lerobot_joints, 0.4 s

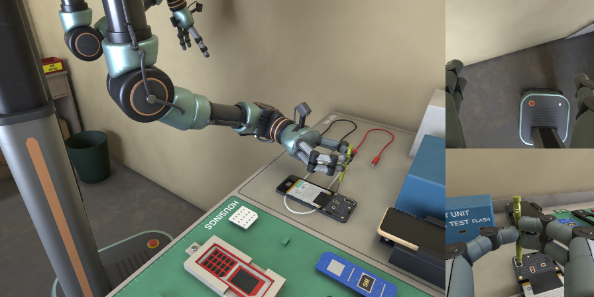R joints -4 -1 75 89 86 18, 380 -467 86, 6 -100 -1, -100 -6 2, 0, tips 0 -10 130, 12 6 131, -12 6 131. L joints -4 2 129 1 -103 91, 440 242 160, 37 0 -93, 0 -100 0, 126, tips 0 75 145, 12 -74 147, -12 -74 147. Torso joints 794. Base. Camera -73 -733 398, 47 72 -51, 84 -54 0
{"right_j1.pos": -4.4, "right_j2.pos": -0.6, "right_j3.pos": 75.3, "right_j4.pos": 88.9, "right_j5.pos": 86.4, "right_j6.pos": 17.9, "right_grip.pos": 0, "right_thumb_x.pos": 0.0, "right_thumb_y.pos": -9.8, "right_thumb_z.pos": 130.2, "right_index_x.pos": 11.5, "right_index_y.pos": 6.4, "right_index_z.pos": 131.3, "right_middle_x.pos": -11.5, "right_middle_y.pos": 6.4, "right_middle_z.pos": 131.2, "left_j1.pos": -4.2, "left_j2.pos": 1.6, "left_j3.pos": 129.4, "left_j4.pos": 1.3, "left_j5.pos": -103.3, "left_j6.pos": 91.0, "left_grip.pos": 100, "left_thumb_x.pos": 0.0, "left_thumb_y.pos": 75.1, "left_thumb_z.pos": 145.4, "left_index_x.pos": 11.5, "left_index_y.pos": -74.1, "left_index_z.pos": 146.5, "left_middle_x.pos": -11.5, "left_middle_y.pos": -74.1, "left_middle_z.pos": 146.5, "t1.pos": 793.9, "forward.pos": 0.0, "left.pos": 0.0, "turn_left.pos": 0.0}

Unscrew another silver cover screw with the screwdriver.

{"right_j1.pos": -26.9, "right_j2.pos": 6.4, "right_j3.pos": 93.0, "right_j4.pos": 84.7, "right_j5.pos": 64.5, "right_j6.pos": 25.0, "right_grip.pos": 0, "right_thumb_x.pos": 0.0, "right_thumb_y.pos": 6.4, "right_thumb_z.pos": 121.0, "right_index_x.pos": 11.5, "right_index_y.pos": -11.5, "right_index_z.pos": 116.2, "right_middle_x.pos": -11.5, "right_middle_y.pos": -13.3, "right_middle_z.pos": 113.3, "left_j1.pos": -4.2, "left_j2.pos": 1.5, "left_j3.pos": 129.3, "left_j4.pos": 1.3, "left_j5.pos": -103.3, "left_j6.pos": 90.9, "left_grip.pos": 100, "left_thumb_x.pos": 0.0, "left_thumb_y.pos": 75.2, "left_thumb_z.pos": 145.4, "left_index_x.pos": 11.5, "left_index_y.pos": -74.1, "left_index_z.pos": 146.5, "left_middle_x.pos": -11.5, "left_middle_y.pos": -74.1, "left_middle_z.pos": 146.5, "t1.pos": 793.9, "forward.pos": 0.0, "left.pos": 0.0, "turn_left.pos": 0.0}
